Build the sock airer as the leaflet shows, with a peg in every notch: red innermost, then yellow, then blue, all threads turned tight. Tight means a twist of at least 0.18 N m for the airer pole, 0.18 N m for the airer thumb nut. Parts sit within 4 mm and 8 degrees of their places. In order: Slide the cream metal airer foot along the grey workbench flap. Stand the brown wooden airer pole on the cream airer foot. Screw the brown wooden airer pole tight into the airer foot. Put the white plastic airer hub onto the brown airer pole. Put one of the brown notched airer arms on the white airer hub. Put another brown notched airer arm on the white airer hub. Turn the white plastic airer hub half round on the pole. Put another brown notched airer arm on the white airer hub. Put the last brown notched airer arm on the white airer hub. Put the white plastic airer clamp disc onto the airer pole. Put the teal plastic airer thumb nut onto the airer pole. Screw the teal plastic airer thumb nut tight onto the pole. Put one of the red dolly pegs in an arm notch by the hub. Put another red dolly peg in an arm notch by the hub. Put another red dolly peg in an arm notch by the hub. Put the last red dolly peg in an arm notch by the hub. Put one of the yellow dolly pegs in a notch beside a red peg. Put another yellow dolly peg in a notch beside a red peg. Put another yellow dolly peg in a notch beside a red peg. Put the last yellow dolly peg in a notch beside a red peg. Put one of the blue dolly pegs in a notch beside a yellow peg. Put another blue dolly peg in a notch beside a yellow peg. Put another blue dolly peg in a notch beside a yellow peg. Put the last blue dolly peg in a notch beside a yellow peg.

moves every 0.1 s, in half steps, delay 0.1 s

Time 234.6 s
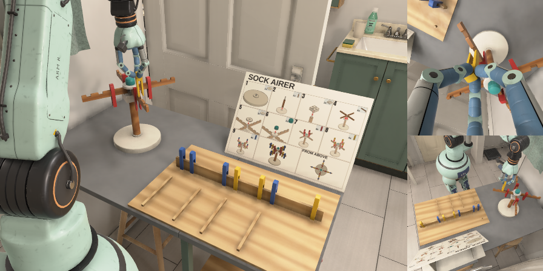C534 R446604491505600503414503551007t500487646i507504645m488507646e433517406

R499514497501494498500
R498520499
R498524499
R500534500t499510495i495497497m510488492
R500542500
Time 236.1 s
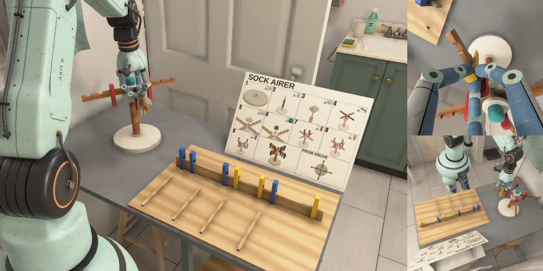C534 R446621490506600504413503549007t500487646i508504645m488506646e433520410

Rt500499500i501501500m499500500
R500494500t500497500i503502500m497501500
R500482500t500495500i504503500m496502500
R502462497t500492500i509505501m493504500
R509456492500498500500t500494500m495503500
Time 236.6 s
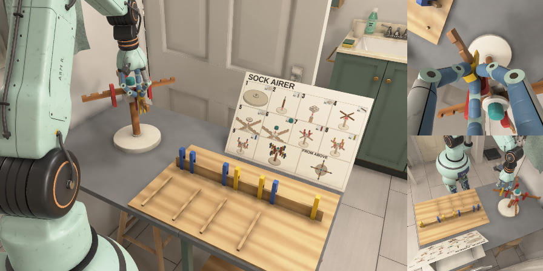C534 R446619490506600504413503549013t500484646i510506645m485508646e433520409

R535476476497492501500t500497500m498502501
R564508461496486502500i503502500
R586534448496482502500i502501500
R600548440497480501500
R602554436496482500500
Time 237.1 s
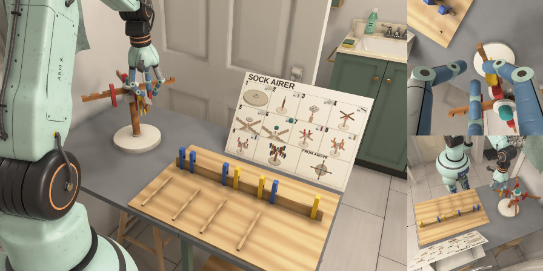C534 R458617482504600503408503540027t500478646i518510646m481511647e437517404

R602556436496482500500
R601556438497480501500
R601554438499480502500
R603554435497482501500
R602554436497482501500
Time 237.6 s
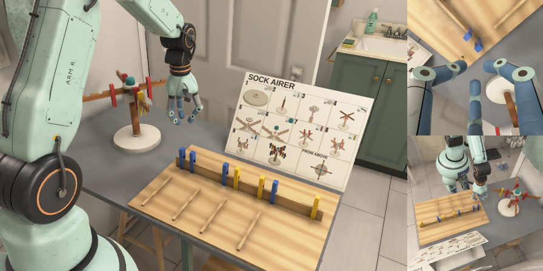C534 R486632465502600501403502523027t500478646i518510646m481511647e450519403

R601554438499482502500
R603556437500482500500
R597552441500484500500
R587548446498484499500
R564536461499488497500
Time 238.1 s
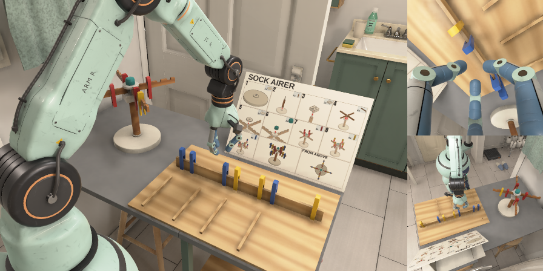C534 R514647448500600501400500506027t500478646i518510646m481511647e467526403

R543522474501492498500
R519510488
hold
hold
R500498500
